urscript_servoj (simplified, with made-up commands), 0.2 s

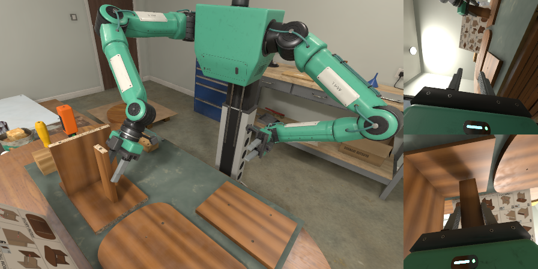R joints 94 7 -127 82 -129 53 -76, 729 -13 317, 64 -3 -77, 6 100 1, 49. L joints 34 62 -121 128 -81 -95 -151, 329 267 304, 100 -9 0, 0 -1 -100, 40. Torso joints 814. Base. Camera 970 473 772, -71 -47 -53, -59 81 6
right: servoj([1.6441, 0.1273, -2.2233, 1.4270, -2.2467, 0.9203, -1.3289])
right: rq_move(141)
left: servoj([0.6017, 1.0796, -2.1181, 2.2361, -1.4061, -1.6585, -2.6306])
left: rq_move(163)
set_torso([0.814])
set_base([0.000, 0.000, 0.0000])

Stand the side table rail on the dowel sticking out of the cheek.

right: servoj([1.6227, 0.1218, -2.2284, 1.4065, -2.2592, 0.9071, -1.3255])
right: rq_move(163)
left: servoj([0.6040, 1.0799, -2.1168, 2.2360, -1.4024, -1.6556, -2.6297])
set_base([0.000, 0.000, -0.0002])
